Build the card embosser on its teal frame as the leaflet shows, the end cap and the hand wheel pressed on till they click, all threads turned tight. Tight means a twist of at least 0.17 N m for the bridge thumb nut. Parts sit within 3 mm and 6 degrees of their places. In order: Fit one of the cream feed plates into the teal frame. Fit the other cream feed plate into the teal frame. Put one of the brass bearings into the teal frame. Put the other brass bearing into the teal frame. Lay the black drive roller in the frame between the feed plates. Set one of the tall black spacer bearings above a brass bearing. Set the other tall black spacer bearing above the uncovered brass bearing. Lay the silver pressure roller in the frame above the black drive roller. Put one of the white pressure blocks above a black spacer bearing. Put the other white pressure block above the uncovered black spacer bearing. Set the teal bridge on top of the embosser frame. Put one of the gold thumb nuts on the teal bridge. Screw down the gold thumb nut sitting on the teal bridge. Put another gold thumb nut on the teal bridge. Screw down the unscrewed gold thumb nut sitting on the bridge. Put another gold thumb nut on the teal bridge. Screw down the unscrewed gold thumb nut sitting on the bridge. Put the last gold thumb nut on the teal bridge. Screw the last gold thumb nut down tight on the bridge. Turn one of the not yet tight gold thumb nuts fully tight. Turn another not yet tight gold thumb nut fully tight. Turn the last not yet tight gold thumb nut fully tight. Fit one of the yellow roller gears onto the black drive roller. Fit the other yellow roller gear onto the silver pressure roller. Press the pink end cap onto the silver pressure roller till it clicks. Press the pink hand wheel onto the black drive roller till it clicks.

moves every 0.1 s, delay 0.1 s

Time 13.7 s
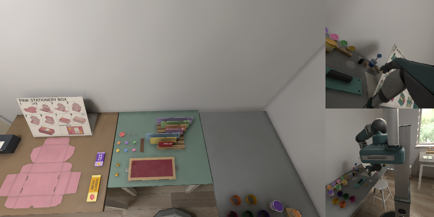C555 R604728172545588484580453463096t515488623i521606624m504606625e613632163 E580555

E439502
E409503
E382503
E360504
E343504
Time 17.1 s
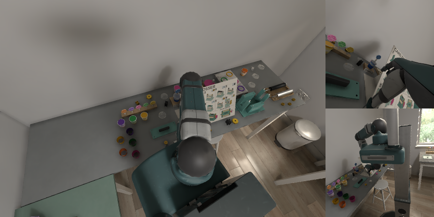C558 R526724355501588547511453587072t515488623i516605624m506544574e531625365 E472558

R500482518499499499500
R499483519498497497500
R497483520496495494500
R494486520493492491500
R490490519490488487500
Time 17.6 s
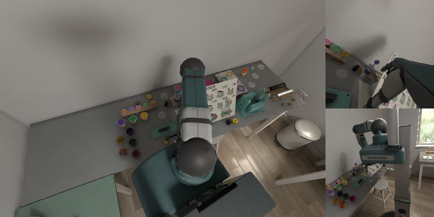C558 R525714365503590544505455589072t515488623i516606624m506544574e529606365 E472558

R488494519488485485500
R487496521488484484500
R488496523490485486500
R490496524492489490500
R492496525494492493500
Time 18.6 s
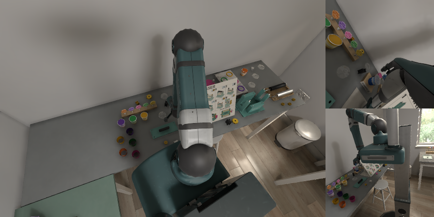C558 R517709390525594524459488590072t515488623i516606624m506544574e519573356 E472558

R494495525498496497500
R494495525498495497500
R494496525497495496500
R494496525497496497500
R494495525498496497500
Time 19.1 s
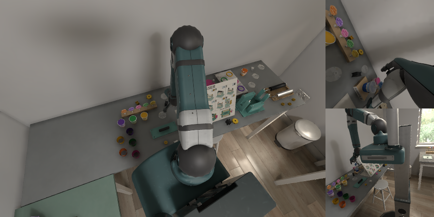C558 R514706403530593522451495587072t515488623i516606624m506544574e517570355 E472558

R494495524498495497500
R493495525498495496500
R493495525497495497500
R493496524497496497500
R493496524498496497500
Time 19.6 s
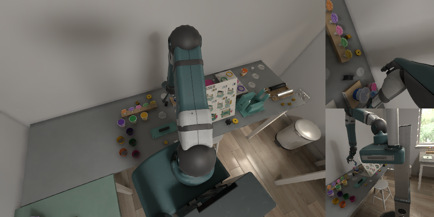C558 R511704416534592520444503583072t515488623i516606624m506544574e516571355 E472558

R493496525498495497500
R493496525498495497500
R493496523498496497500
R493496520498496497500
R495497515498497498500
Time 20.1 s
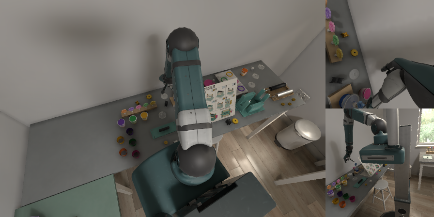C558 R508702428537591519438509578072t515488623i516606624m506544574e515573356 E472558

hold
hold
hold
hold
B501500497
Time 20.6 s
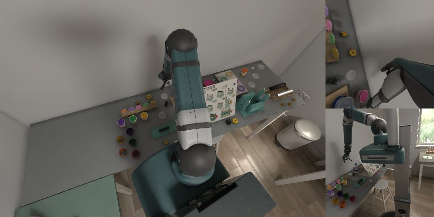C558 R507701432538591518436511576072t515488623i516606624m506544574e514574356 E472558

B506500486
B514500468
R501501502 B521499451
R501501503500500500500 B527499439
B530498433
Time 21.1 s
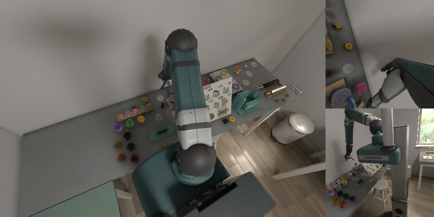C558 R508701432538591518437511576072t515488623i516606624m506544574e516574358 E472558

B530498431
R501500500 B529498434
B525499444
B520499455
R499500499 B513499470
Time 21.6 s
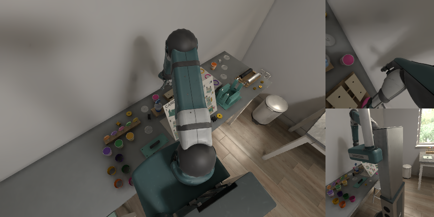C558 R508702432538591518437511577072t515488623i516606624m506544574e515574357 E472558

B506500486
R499499498
hold
hold
hold
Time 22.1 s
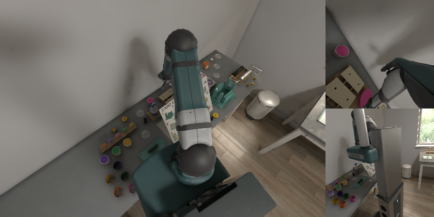C558 R507701432538591519436511576072t515488623i516606624m506544574e514574357 E472558

hold
hold
hold
R500508506
R499518514
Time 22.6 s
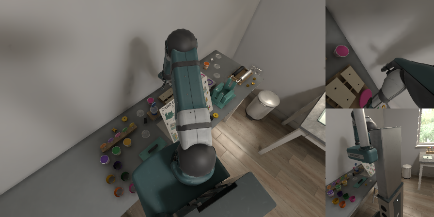C558 R507702432538591519436511576072t515488623i516606624m506544574e514576357 E472558

R499527523
R498532526
R498532521
R499526514
R500514507501500500500
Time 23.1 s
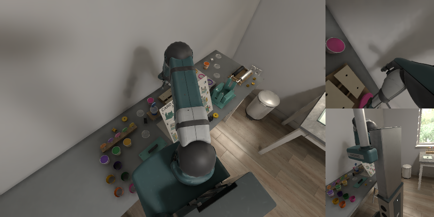C558 R507715442538591518437512577072t515488623i516606624m506544574e514590362 E472558

hold
hold
hold
R499500500
hold
hold
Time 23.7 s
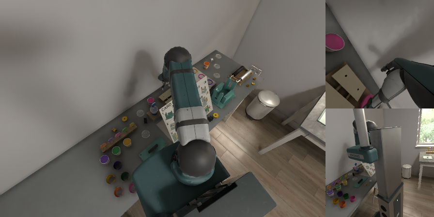C558 R506719444538590519437511577072t515488623i516606624m506544574e513595363 E472558

hold
R501508499501500500500t500511501i500489501
R501516499502499500500
R501522498502499499500t500514501i500486501
R501523498502499499500t500512500i500494500
R501523497503499499500t500506500i500494500
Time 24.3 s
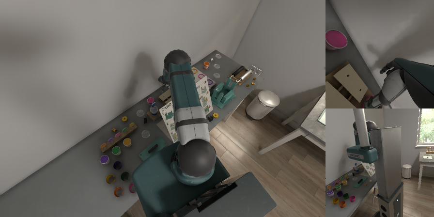C558 R507724444539590521436510576054t515500624i516593625m506544574e513599364 E472558

R501522498503499499500t500505500i500495500
R501523497503499499500t500511500i500489500m500500499
R501522498503499499500t500501500i500498500m500499500
R501519498t500499500
R501514498502500500500m500500501
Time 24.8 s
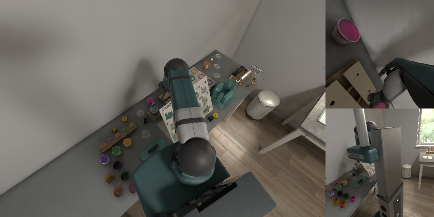C558 R507736443539588526435507575035t515512625i516582625m506544574e513610365 E472558

R500508499
hold
hold
hold
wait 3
R500506500
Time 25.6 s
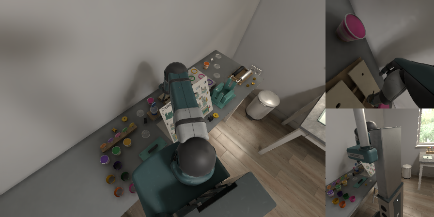C558 R508740442539588527435506575041t515508625i516585625m506544575e513614365 E472558

R501511500
R501513499
R501512500
R500511500
R500510500
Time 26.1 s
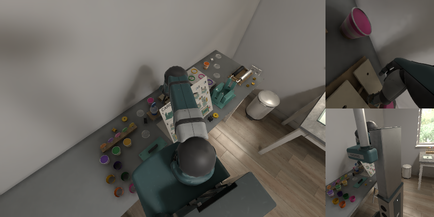C558 R508746442539588527435506575041t515508625i516585625m506544575e514619365 E472558

hold
R500502499
hold
hold
Rt500505500i500494500
hold
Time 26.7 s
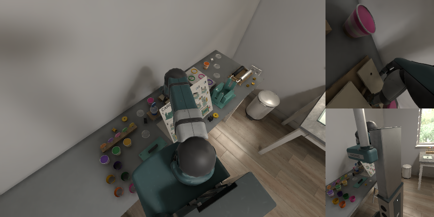C558 R508748442539588527435506575041t515509625i516585625m506544575e514622365 E472558

hold
Rt500499500i499500500
Rt500505500i500494500m500500499
Rt501511499i501488499m500500497
Rt501516498i502484498
Rm500500497
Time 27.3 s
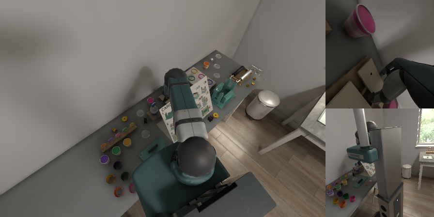C558 R508748442539588527435506575033t515513625i515579625m506544573e514622365 E472558

Rt501517498i501483498m500500497
Rm500500497
Rm500500497
R500499500m500500497
R500491500
R500481500i502484497m500500497
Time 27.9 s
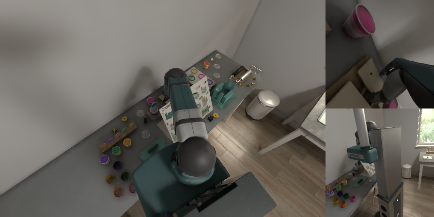C558 R508747442539588527435506575032t515513625i515578626m506544567e514621365 E472558

R500476500t502517497i502484496m500500497
R500475500t501511498i501490498m500500497
R500474500t500508498i500493499m500501498
R500479500t499496502i498506503m500500510
R500489500t498495503i498506503
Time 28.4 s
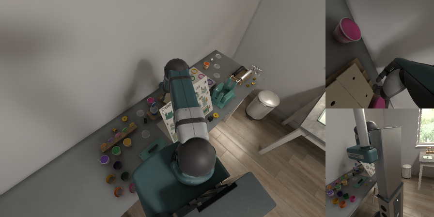C558 R508734442539588528435505575000t516536621i517556622m506544564e514609365 E472558

Rt499497503i499503503
Rt500503501
R500500500t500505500i500496500
Rt500506500i501494500
Rt500505500i501494500
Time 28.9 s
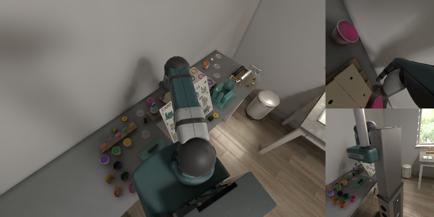C558 R508733442539588527435506575002t515534624i516560626m506544574e514607365 E472558

Rt500504500i501494500
Rt500501500
R499508500502499500500t500485500i499515499
R499520501503498499500t499473500i498529500
R499527501503498499500t500473500i499529500
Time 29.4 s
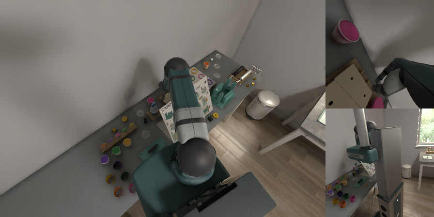C558 R507735442539587529434505575007t515530625i516562626m506544574e513608365 E472558

R499526501503499499500
R499520500i500506499
R499514499
R499508500
hold
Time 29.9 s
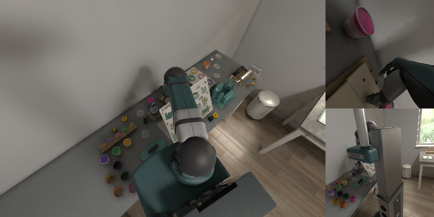C558 R507746443540586533433503574041t515508625i515585625m506544574e513620365 E472558

R500502499500500500500t501501500
hold
hold
Rt502501500
hold
Rt503501500
hold
hold
R499502500t504501500
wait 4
Rt504501500
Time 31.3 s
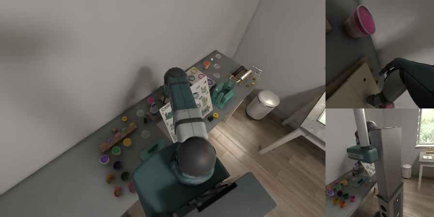C558 R508746443540586532433503574041t515508624i515585625m506544574e513621365 E472558

hold
Rt505502501
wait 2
R496503502
R493503505
R492503506501500501500
R491502506501500501500t505504500
R491502506
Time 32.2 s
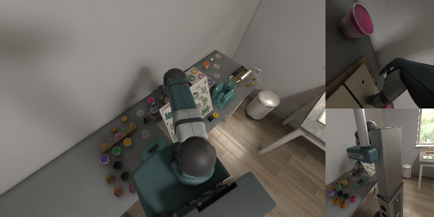C558 R506746445540586533432503574043t514506625i515585625m506544574e513622365 E472558

R491503506500500501500t505505500
R491503506t505505500
R491502506501500501500t505506500
hold
R495503501t505506500
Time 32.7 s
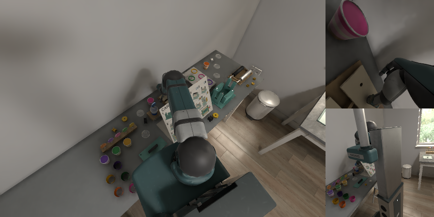C558 R503746448539586533432502573042t515507624i515585625m506544574e512624364 E472558

hold
hold
hold
R498497499
R500492497
R503490494t502501500
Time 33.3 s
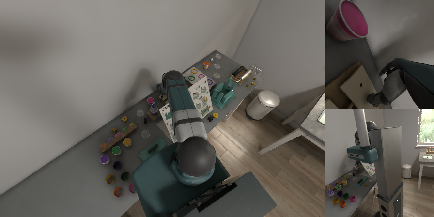C558 R502745448538586533432502573038t518512624i515585625m506544574e511622364 E472558

R507491490500501500500t497497500
R509493490499501499500t496496500
R508495492
hold
hold
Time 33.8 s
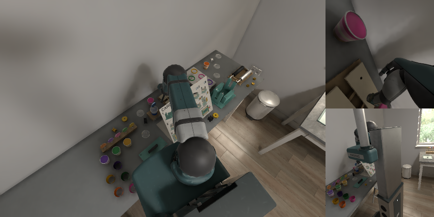C558 R505741444539586533433503574040t516509624i515585625m506544574e512616365 E472558

hold
hold
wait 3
R503505497
R506509496500500499500
R506512496500499498500
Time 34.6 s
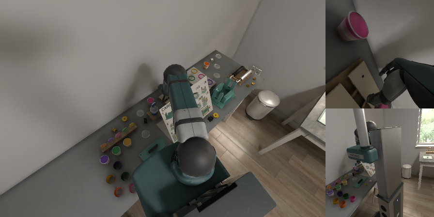C558 R507742443540586532433503574040t516509624i515585625m506544574e513617365 E472558

R505512497
R503511498
R501509499
R500506499
R500502500
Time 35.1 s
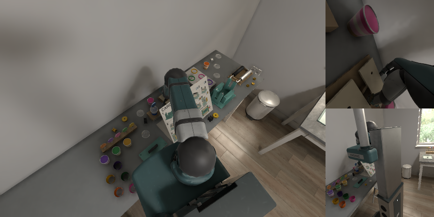C558 R508748442541585533432504573040t516509624i515585625m506544574e514622365 E472558

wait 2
R499500501
R498500501501499500500
R498500501502499500500
R498500501502499500500
R498500502502499500500
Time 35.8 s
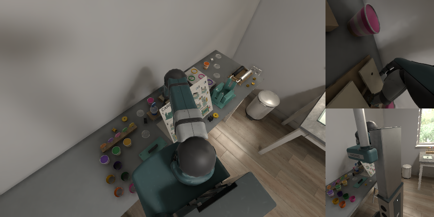C558 R508748442541585534432503573040t516509624i515585625m506544574e513623365 E472558

R497500503503499500500
R497501503
R498501502501499500500
R499500501501499499500
R499499501
